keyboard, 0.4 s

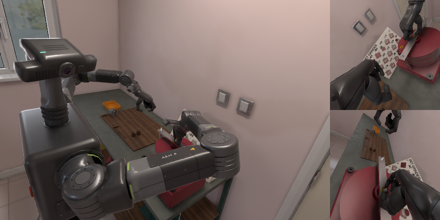R 104 548 782, -1 100 0, -18 0 98, 7, tips 18 31 106, 18 62 107, 6 44 68, -10 40 60, -21 40 54. L -74 478 962, 0 100 0, -99 0 -14, 16, tips 17 -25 107, 17 -69 108, 6 -44 74, -10 -40 66, -22 -39 59. Base. Camera 812, 4 43 90, 100 -8 0

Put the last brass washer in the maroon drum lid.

R> r17 x7 middle 0 0 -2 ring 0 0 -1 little 0 1 -1
